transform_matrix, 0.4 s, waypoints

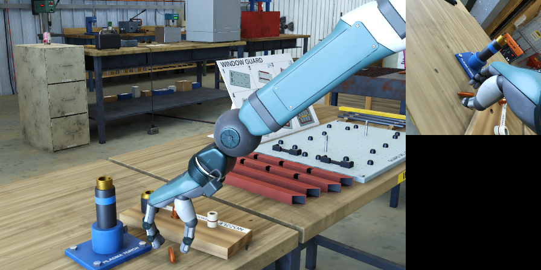R 587 162 31, 0 0 -100, 96 27 0, 37, tips 15 21 124, 21 73 125, 4 73 125. Camera 80 703 420, 61 -75 -25, -78 -63 0
matrix: -0.266 0.964 0.003 0.587 0.964 0.266 0.001 0.162 0.000 0.003 -1.000 0.031; gripper: 0.037; thumb: 0.015 0.021 0.124; index: 0.021 0.073 0.125; middle: 0.004 0.073 0.125

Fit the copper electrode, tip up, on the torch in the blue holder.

matrix: -0.266 0.964 0.002 0.587 0.964 0.266 0.000 0.161 0.000 0.002 -1.000 0.016; gripper: 0.036; thumb: 0.015 0.021 0.125
